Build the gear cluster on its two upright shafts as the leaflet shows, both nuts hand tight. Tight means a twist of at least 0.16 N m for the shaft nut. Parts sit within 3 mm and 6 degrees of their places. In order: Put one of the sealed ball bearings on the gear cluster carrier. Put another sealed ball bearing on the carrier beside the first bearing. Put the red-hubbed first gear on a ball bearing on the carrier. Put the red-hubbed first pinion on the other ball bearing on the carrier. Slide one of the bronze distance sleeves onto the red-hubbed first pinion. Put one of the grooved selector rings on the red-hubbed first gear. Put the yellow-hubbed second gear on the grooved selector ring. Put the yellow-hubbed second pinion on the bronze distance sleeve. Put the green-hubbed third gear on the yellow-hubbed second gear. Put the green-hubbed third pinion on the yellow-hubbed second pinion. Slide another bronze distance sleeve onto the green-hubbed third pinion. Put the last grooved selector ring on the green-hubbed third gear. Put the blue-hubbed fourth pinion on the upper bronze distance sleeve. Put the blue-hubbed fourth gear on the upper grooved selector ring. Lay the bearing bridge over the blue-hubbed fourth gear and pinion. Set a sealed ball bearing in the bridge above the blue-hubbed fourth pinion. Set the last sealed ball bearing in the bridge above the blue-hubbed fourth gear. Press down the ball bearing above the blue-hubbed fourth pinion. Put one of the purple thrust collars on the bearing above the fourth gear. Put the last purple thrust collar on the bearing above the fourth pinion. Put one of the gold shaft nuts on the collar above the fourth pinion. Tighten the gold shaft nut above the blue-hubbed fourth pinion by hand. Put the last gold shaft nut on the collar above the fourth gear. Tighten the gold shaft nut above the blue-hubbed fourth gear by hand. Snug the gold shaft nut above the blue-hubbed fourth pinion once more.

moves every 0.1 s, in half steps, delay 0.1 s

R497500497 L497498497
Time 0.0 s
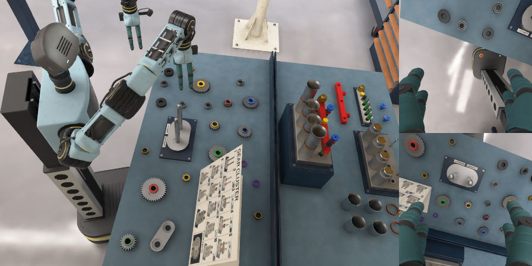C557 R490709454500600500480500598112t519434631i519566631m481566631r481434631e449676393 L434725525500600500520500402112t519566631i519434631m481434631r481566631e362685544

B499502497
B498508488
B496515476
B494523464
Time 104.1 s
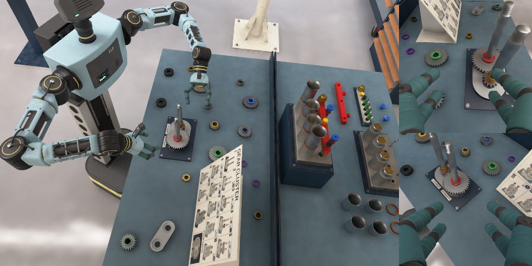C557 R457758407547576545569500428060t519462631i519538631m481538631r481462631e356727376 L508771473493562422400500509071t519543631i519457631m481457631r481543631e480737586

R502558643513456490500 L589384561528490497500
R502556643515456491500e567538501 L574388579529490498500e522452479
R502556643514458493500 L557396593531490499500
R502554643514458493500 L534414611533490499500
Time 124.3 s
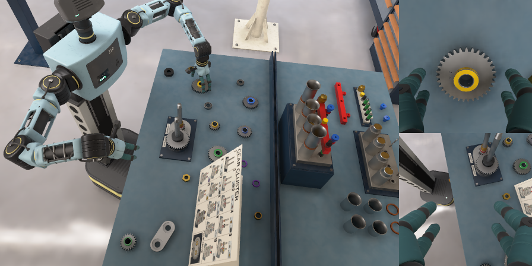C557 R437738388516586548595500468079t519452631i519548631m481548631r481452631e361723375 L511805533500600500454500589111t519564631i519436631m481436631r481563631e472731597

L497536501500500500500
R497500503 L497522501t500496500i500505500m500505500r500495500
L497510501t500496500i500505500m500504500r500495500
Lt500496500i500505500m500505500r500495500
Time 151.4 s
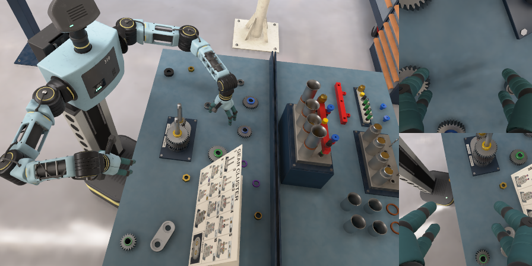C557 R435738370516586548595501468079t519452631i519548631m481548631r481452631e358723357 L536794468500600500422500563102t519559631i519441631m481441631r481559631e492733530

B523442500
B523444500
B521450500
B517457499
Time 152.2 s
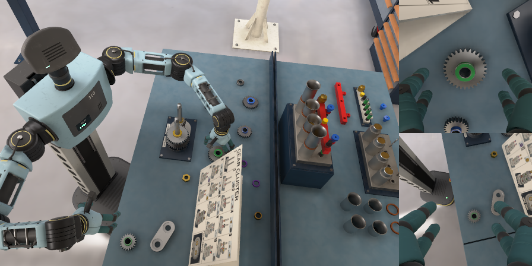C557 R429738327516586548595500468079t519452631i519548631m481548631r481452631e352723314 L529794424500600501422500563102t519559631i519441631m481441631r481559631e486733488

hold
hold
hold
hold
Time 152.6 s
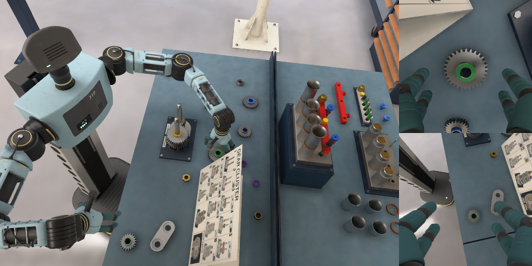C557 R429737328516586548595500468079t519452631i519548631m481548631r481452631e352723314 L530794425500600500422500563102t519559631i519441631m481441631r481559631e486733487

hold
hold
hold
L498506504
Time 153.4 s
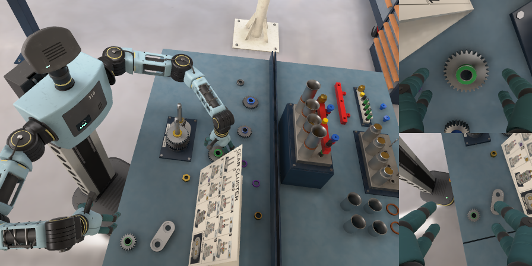C557 R429738327516586548595500468079t519452631i519548631m481548631r481452631e352723314 L530797424500600500422500563102t519559631i519441631m481441631r481559631e486734487

L500560509
L499550506
L499540506t500495500i500504500m500505500r500495500
L499526502
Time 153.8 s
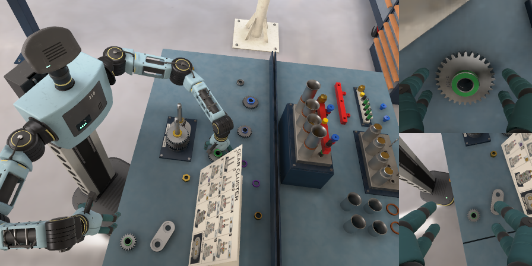C557 R429738327516586548595500468079t519452631i519548631m481548631r481452631e352723314 L530807425500600500422499562102t519559631i519441631m481441631r481559631e485738486

L499516502t500496500i500504500m500505500
Lt500496500i500504500m500505500r500496500
Lt500496500i500504500m500505500r500496500
Lt500495500i500505500m500505500r500495500
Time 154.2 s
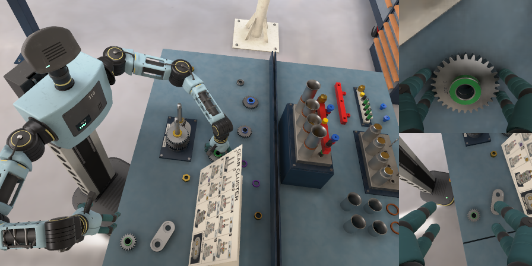C557 R429738327516586548595500468079t519452631i519548631m481548631r481452631e352723314 L530811425500600500422500563094t519554631i519444631m481446631r481555631e485740485

Lt500495500i500505500m500506500r500495500
Lt500495500i500505500m500506500r500495500
L498504504t500497500i500506500m500501500r500494500
Lt500499500i500506500r500499500
Li500507501
Lt500494501i500508501m500509501r500492501
Lt500483500i500523500m500524500r500476500
Lt500473499i500538497m500539496r500461496
L499502502t500472498i500542495m500542494r500458494
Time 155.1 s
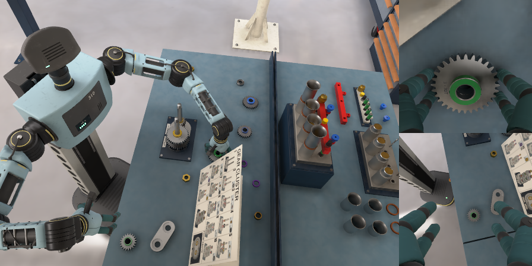C557 R429738327516586548595500468079t519452631i519548631m481548631r481452631e352723314 L530811425500600500422500563084t519549631i519450631m481450631r481550631e485740485

L498494504i500541494m500542494r500458494
L498480504
L495448507500502500500r500459494
L491410511500504500500i500537494e507458523
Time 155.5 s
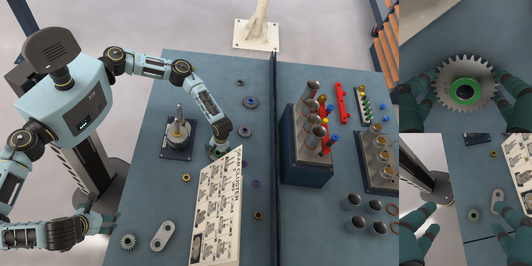C557 R429738327516586548595501468079t519452631i519548631m481548631r481452631e352723314 L530810426500600500422500563076t521545631i519454631m481451631r481547631e485740486

L481378518500506500500
L473358525500508500500
L468352532500508500500
L465354539500510500500
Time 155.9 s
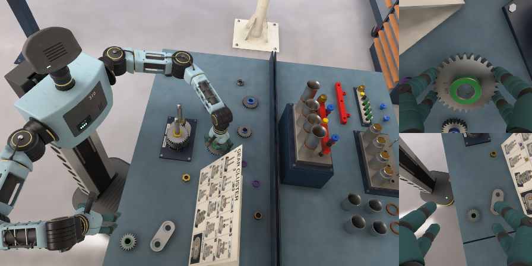C557 R429738327516586548595500468079t519452631i519548631m481548631r481452631e352723314 L528792428500600500424500565076t521545631i519454631m481451631r481546631e486732493

L460358546502510501500
L456362550501512503500
L450374554501512503500e484456550
L448390558501514503500t497476498i501538494m501541494r501461493
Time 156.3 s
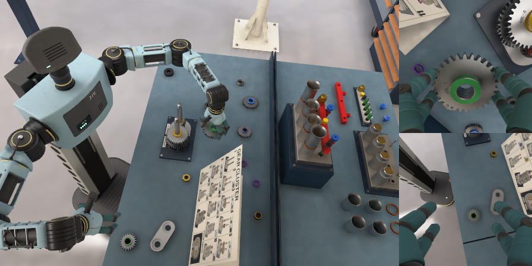C557 R429738327516586548595501468079t519452631i519548631m481548631r481452631e352723314 L522768435501600500428501570076t521545631i519454631m481451631r481546631e485724502

L454420550502512501500i501538494m501541494r501461493
L465448539502510501500i502538494m502541494r502461493
L480472522i502537494m502541494r502461493
L489486510i502537494m502541494r502461493
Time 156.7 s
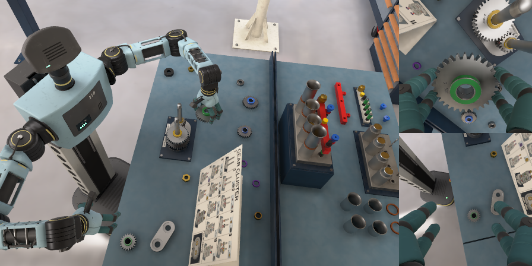C557 R429738327516586548595500468079t519452631i519548631m481548631r481452631e352723314 L514753444501600500434501575076t521545631i519454631m481451631r481546631e482719511

Li502538494m502541494r502461493
Li502538494m502541494r502461493
Li502538494m502541494r502461493
Li502537494m502541494r502461493
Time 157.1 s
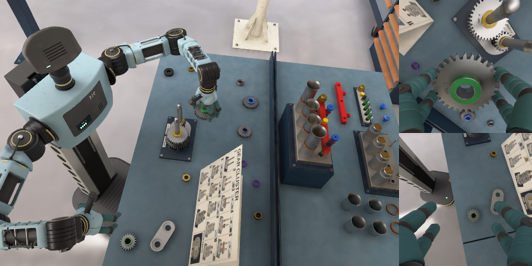C557 R429738327516586548595500468079t519452631i519548631m481548631r481452631e352723314 L513752445500600500435500576076t521545631i519454631m481451631r481546631e481719512

Li503537494m503541494r503461493
Lt496476498i503537494m503541494r503461493 B497497500
Li503538494m503541494r503461493 B488490500
Li503538494m503541494r503461493 B476480500
Li503537494m503541494r503462493 B466471500
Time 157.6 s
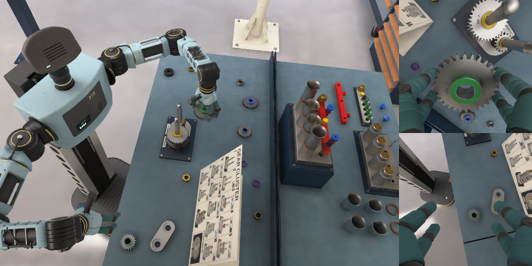C557 R428738327515586548595501468079t519452631i519548631m481548631r481452631e349723313 L512753445499600500435499576076t521545631i519454631m481451631r481546631e478719511

Li503537494m503541494r503462493 B460466500
Li503537494m503541494r503462493 B461466500
Li503537494m503541494r503461493 B467471500
Li504537494m504541494r504461493 B477481500
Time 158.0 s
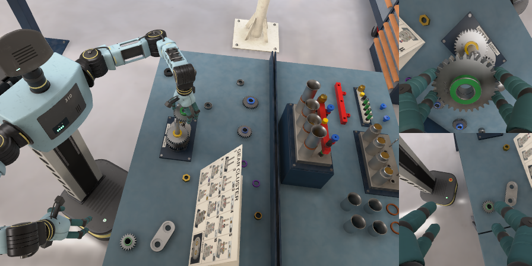C557 R404737323516586548595500468079t519452631i519548631m481548631r481452631e329723309 L488751441501600500435500576076t521545631i519454631m481451631r481546631e458719507

Li504537494m504541494r504462493 B489492500
Li504537494m504541494r504462493
Li504537494m504541494r504462493
Li504537494m504541494r504462493
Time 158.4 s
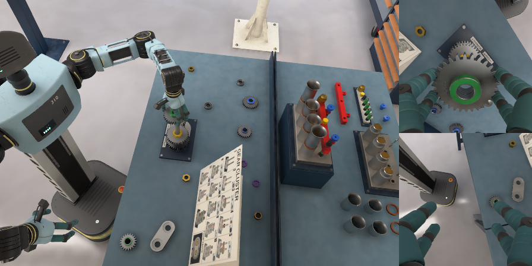C557 R398738321516586548595500468079t519452631i519548631m481548631r481452631e322723308 L482752439500600501434500576076t521545631i519454631m481451631r481546631e450719506

Li504537494m504541494r504462493
Li504537494m504541494r504462493
Li504537494m504541494r504462493
Li505537494m505541494r505462493
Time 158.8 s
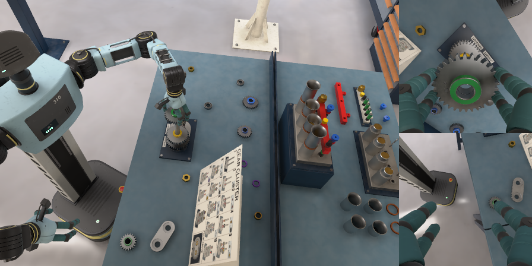C557 R398738321516586548595500468079t519452631i519548631m481548631r481452631e321723308 L482752439500600500435500576076t521545631i519454631m481451631r481546631e450719506

Li505537494m505541494r505462493
Li505537494m505541494r505462493
Li505537494m505541494r505462493
Li505537494m505541494r505462493
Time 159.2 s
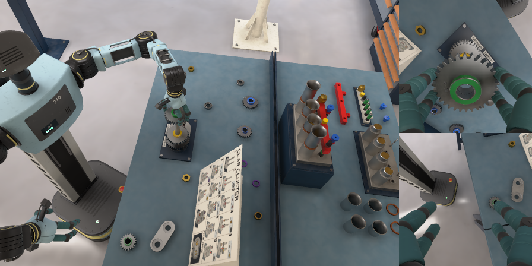C557 R399738321516586548595501468079t519452631i519548631m481548631r481452631e321723308 L483753440500600500435500576076t521545631i519454631m481451631r481546631e450719506

Li505537494m505541494r505462493
L497502501500502500500i505537494m505541494r505462493
L498510499i505537494m505541494r505462493
L498522499500504500500i506537494m506541494r506462493
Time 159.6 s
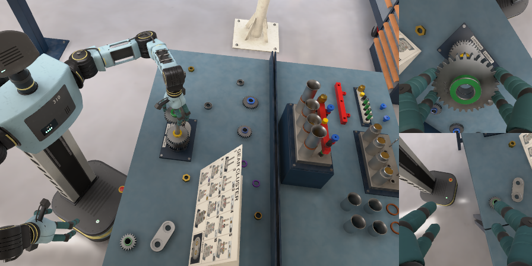C557 R398738321516586548595500468079t519452631i519548631m481548631r481452631e321723308 L482753439500600500435500576076t521545631i519454631m481451631r481546631e450719506

L498532499i506537494m506541494r506462493
L497542501500504500500i506537494m506541494r506462493
L497550501i506537494m506541494r506462493
L497564501502502496500i506537494m506541494r506462493
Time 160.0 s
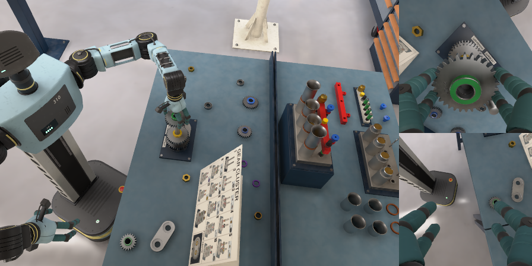C557 R398738321516586548595500468079t519452631i519548631m481548631r481452631e321723308 L482759439500600501436499577076t521545631i519454631m481451631r481546631e450721506

L496576500506500492500i506537494m506541494r506462493
L491576496519500476500i506537493m506541493r506462493
L488560493535500456500i506537493m506541493r506462493
L483548490544500445500i507537494m507541493r507462493
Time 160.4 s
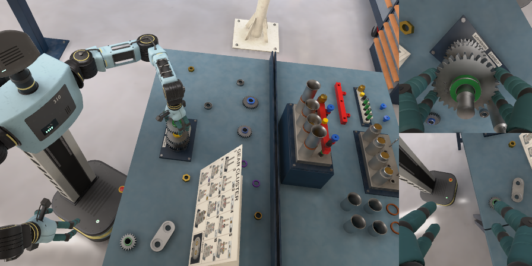C557 R399738321516586548595501468079t519452631i519548631m481548631r481452631e321723308 L483772439505600505437499577075t521545631i519454631m481451631r481546631e450725507

L483552488547500442500t496476498i507537494m507541493r507462493e523514434
L485554489536500457500t497477498i500538495m500542494r500460494e518516445
L487540490523502473500t498482499i500531497m500534497r500468496e512512459
L488520493t500493500i500509500m500513500r500486500e506508476
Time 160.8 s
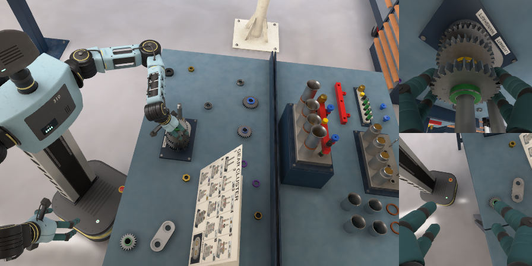C557 R399738322516586548595501468079t519452631i519548631m481548631r481452631e322723308 L482780439535589529436500577071t521543631i519456631m481450631r481549631e453727499

Lt501502500i500496500m500499500r500499500e504500486
Lt501504500i500494500m500497500r500501500
Lt501505500i500494500m500496500r500503500
L495494498501500498500t500517500i500486500m500486500r500513500
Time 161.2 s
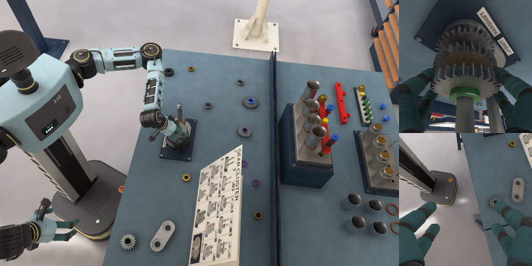C557 R399738321516586548595500468079t519452631i519548631m481548631r481452631e321723308 L482783439539586532437500578079t521546631i519451631m481448631r481552631e454728497

Lt499521500i500482500m500486500r500515500
Lt498514500i500487500m500490500r500511500
Lt498505500m500497500
Li500499500
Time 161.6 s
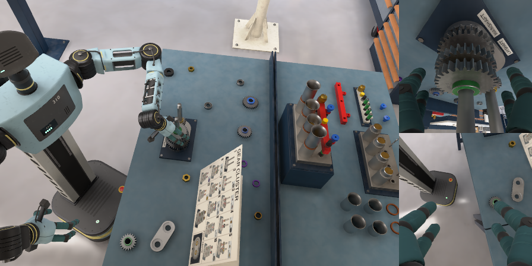C557 R398738321516586548595500468079t519452631i519548631m481548631r481452631e321723308 L481783438540586533437500578112t520567631i519434631m481434631r481565631e454728496

hold
L499500502
hold
Lt499499500
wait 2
L493492497
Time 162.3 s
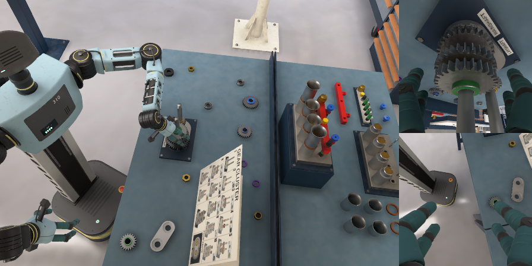C557 R398738321516586548595500468079t519452631i519548631m481548631r481452631e321723308 L481783438540586533437500578112t519566631i519433631m481434631r481566631e454728496

L486482492
L473466477497498503500
L462454461495494507500e510470467
Re503500497 L452446435484486517500e511452450
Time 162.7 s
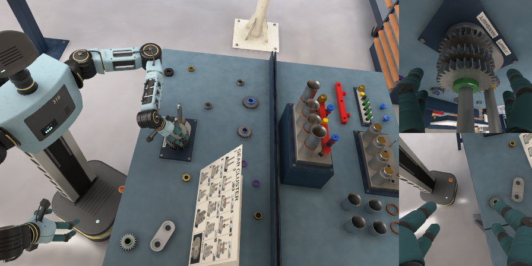C557 R398738321516586548595500468079t519452631i519548631m481548631r481452631e321723308 L479780436540586532437500577112t518566631i519433631m481434631r481566631e454727495

L447446413475478526500t500494500i500507500m500506500r500494500e509446440
L443454392464472537500t500488500i500513500m500512500r500488500e507464435
L442468378458468540500t500489500m500512500r500489500
L446482369452466540500t500489500i500511500m500511500r500489500
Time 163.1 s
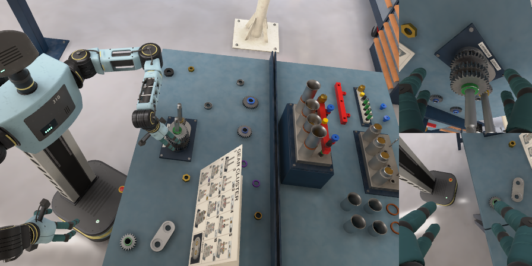C557 R398738321516586548595500468079t519452631i519548631m481548631r481452631e322724308 L470772422524594525428500570104t518559631i519440632m481440631r481561632e456719485

L449496368451466537500t500496500i500509500m500509500r500490500
L451508369451468533500t500496500i500504500m500504500r500496500
L453516370450470528500t500496500i500504500m500504500r500497500e497536457
L456524371449470526500t500499500r500498500e495540461
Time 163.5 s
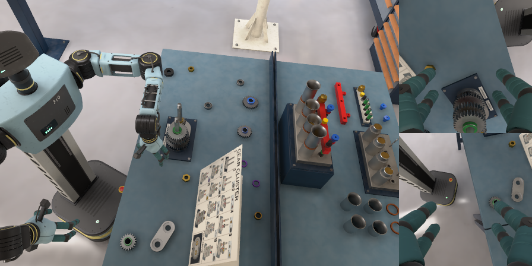C557 R398738321516586548595500468079t519452631i519548631m481548631r481452631e322724308 L460770398499600500416499554083t518550631i519451631m481451631r481549632e456722474

L458530372448470523500t500495500i500509500m500509500r500491500e494544464
L460536373449470521500t500499500i500502500m500502500r500499500e490554467
L459540375448470519500t500494500i500508500m500508500r500493500e488558468
L460546377447470516500t500501500i500497500m500497500r500502500e485560469
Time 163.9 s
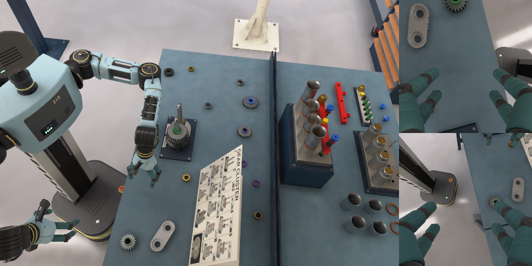C557 R398738321516586548595500468079t519452631i519548631m481548631r481452631e322724308 L452775374487595471407499538074t518546631i519456631m481456631r481544632e455729467

L461550380446470513500
L463552381443470510500
L462554383441468509500
L462556389440468506500
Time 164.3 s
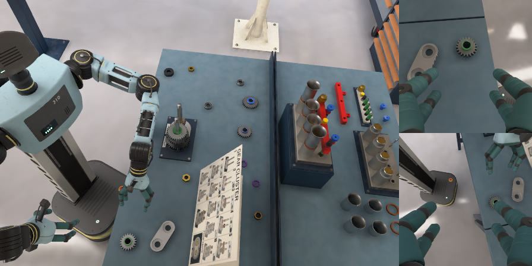C557 R398738321516586548595500468079t519452631i519548631m481548631r481452631e322724308 L445783351487580442402499520076t518546631i519454632m481454632r481546632e451740460

L462552398444470504500
L467542422453478501500
L475528447467484501500
L487516475480490500500
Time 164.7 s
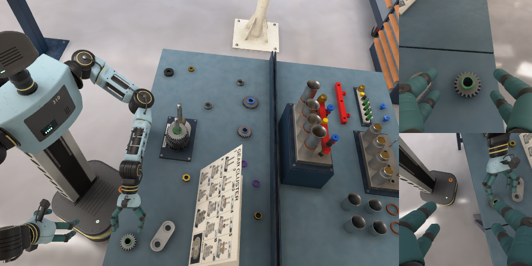C557 R398738321516586548595500468079t519452631i519548631m481548631r481452631e322724308 L439792332497558418400499503077t518547631i519453631m481454631r481546632e444754454

hold
hold
hold
hold
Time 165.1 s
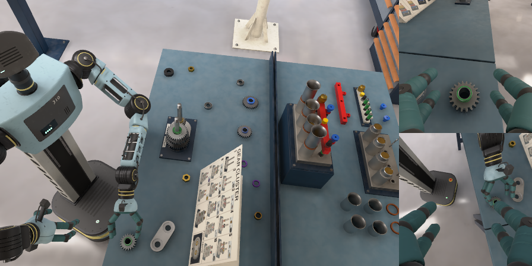C557 R398738321516586548595500468079t519452631i519548631m481548631r481452631e322724308 L438794328500551414400499499077t518547631i519453631m481454631r481546632e440759452

hold
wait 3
L501498503
hold
hold
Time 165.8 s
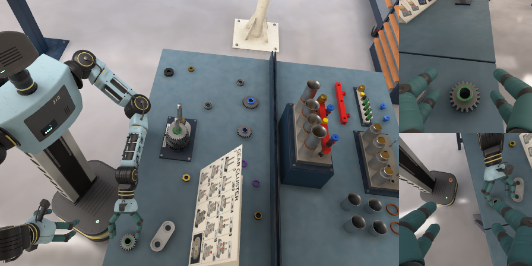C557 R398738321516586548595500468079t519452631i519548631m481548631r481452631e322724308 L438794328501550414400499499077t518547631i519453631m481454631r481546632e440759452

hold
L497508501
L499518497
L500536489499500497500e487502481
L500548485
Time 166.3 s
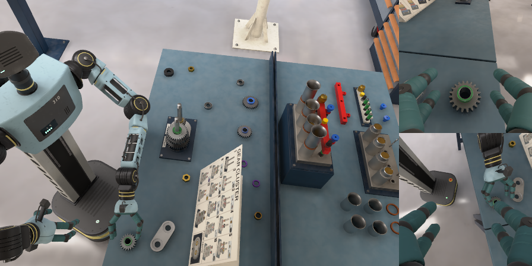C557 R398738321516586548595500468079t519452631i519548631m481548631r481452631e322724308 L438796328501550414400499499077t518547631i519453631m481454631r481546632e440759452

L499552482
L499546487500500500500t500495500i500505500m500505500r500496500
L500532491t500489500i500511500m500511500r500490500
L500518496t500489500i500511500m500511500r500490500
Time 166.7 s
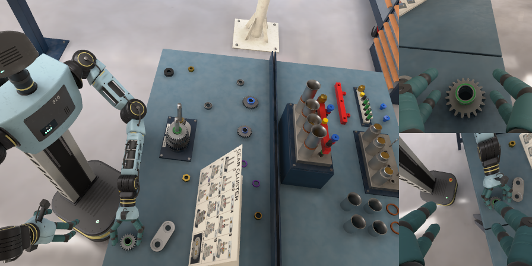C557 R398738321516586548595500468079t519452631i519548631m481548631r481452631e322723308 L438805324501550413400500499073t518544631i519455631m481456631r481545632e436760447

Lt500489500i500511500m500511500r500490500
Lt500488500i500512500m500512500r500501500
Lt500499499i500502499m500502499r500498499
Lt500499499i500504499m500507499r500491499
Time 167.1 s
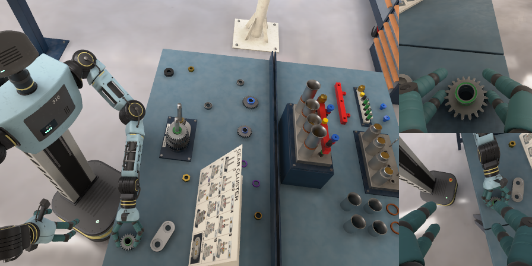C557 R398738321516586548595500468079t519452631i519548631m481548631r481452631e322723308 L439807324501550413400500499044t518529632i519469632m481464632r481540632e435760446

Lt500497499i500509498m500513498r500484498
Lt500493498i500513497m500517497r500481497
Lm500517497
Lt500497499i500505499
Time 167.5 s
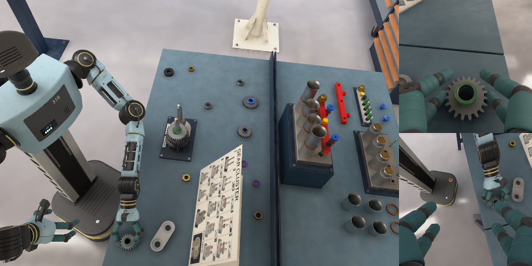C557 R398738321516586548595500468079t519452631i519548631m481548631r481452631e322723308 L438807323501550414400500499032t518526630i519478629m481464631r481538631e435760446

hold
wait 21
L498486504
L500472509499502502500
L506442527499506502500
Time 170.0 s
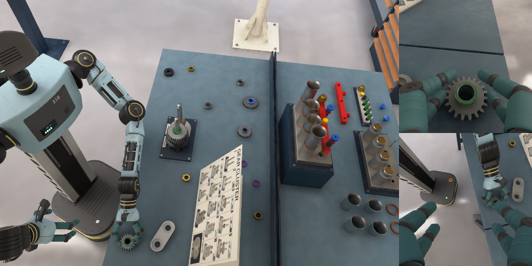C557 R398738321516586548595500468079t519452631i519548631m481548631r481452631e322723308 L439807323501550414400500499027t518524629i519481629m481464631r481538631e435760446

L515418550499510502500e556458551
L524402579500514500500e571442577
L532398601498518499500e573432598
L537402619500520500500
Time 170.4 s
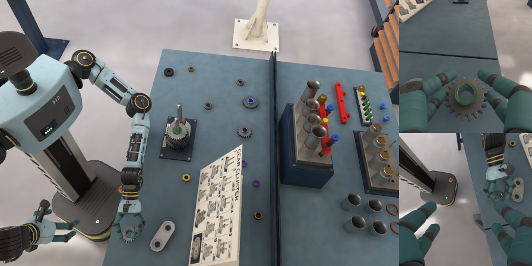C557 R398738321516586548595500468079t519452631i519548631m481548631r481452631e322723308 L441795330497550414400500504027t518524629i519481629m481464631r481538631e443755454

L540406627499520502500
L540412632499520502500
L541418634499520502500
L542424637500520500500
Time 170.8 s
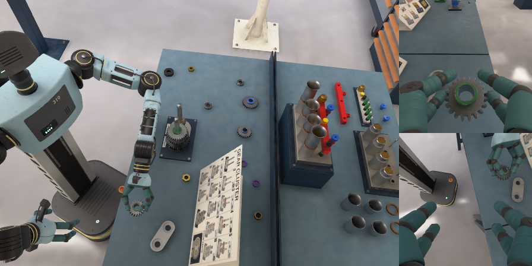C557 R398738321516586548595500468079t519452631i519548631m481548631r481452631e322724308 L449779352488550414401500514027t518524629i519481629m481464631r481538631e453744476

L546428638500520500500
L547434641500520500500
L547438641499518502500e474474604
L548442644499518502500
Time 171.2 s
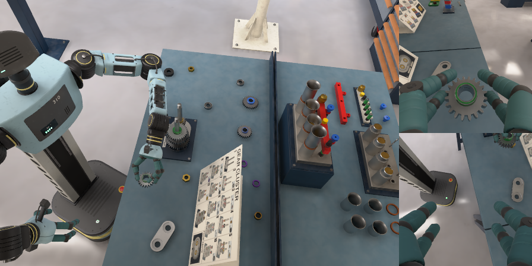C557 R398738321516586548595500468079t519452631i519548631m481548631r481452631e322724308 L457766376479550416403500525027t518524629i519481629m481464631r481538631e451740497

L547444646499518502500
L549450646500518500500
L548454648500518500500
L550460649500518500500
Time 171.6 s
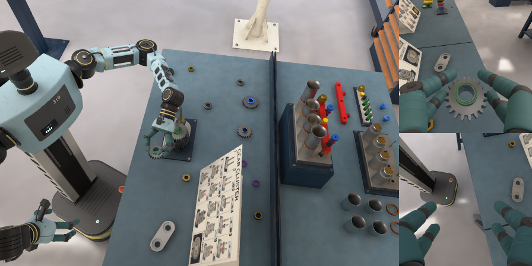C557 R398738321516586548595500468079t519452631i519548631m481548631r481452631e322724308 L465757401470550419406500534027t518524629i519481629m481464631r481538631e445735513

L550466649499520502500
L552472650499520502500
L549478651500520500500
L548488648500522500500
